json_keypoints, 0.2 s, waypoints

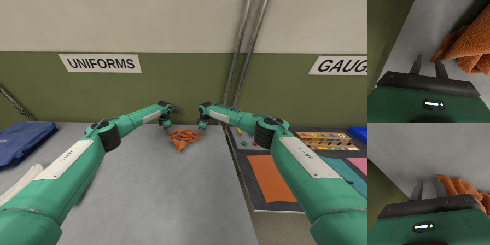R 777 -139 817, 4 -2 -100, -92 39 -4, 33. L 786 130 819, 4 3 -100, -90 -43 -5, 35. Base. Head 0 40. Camera 142 0 1442, 76 0 -65, 0 -100 0
{"right": {"points": [772.4, -137.0, 937.3, 801.6, -149.2, 818.5, 753.0, -128.9, 816.2]}, "left": {"points": [781.4, 126.2, 938.6, 761.3, 117.8, 817.4, 811.1, 141.4, 820.1]}, "base": [0.0, 0.0, 0.000], "head": [0.001, 0.697]}

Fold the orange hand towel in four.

{"right": {"points": [772.1, -136.6, 940.4, 801.1, -148.8, 821.7, 752.6, -128.5, 819.4]}, "left": {"points": [782.1, 127.1, 940.3, 762.5, 119.5, 819.3, 810.3, 140.4, 821.5]}, "base": [-0.6, 0.0, 0.000], "head": [-0.004, 0.697]}
